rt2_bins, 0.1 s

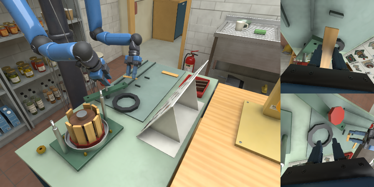R 508 56 982, -21 45 -87, -69 56 45, 30. L 432 238 908, 37 -44 -82, 87 48 13, 31. Base. Camera 1174 -204 1420, -66 45 -60, 57 82 -1

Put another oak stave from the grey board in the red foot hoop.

0 120 148 123 145 144 119 174 128 128 128 128 128 128 201 128 128 128
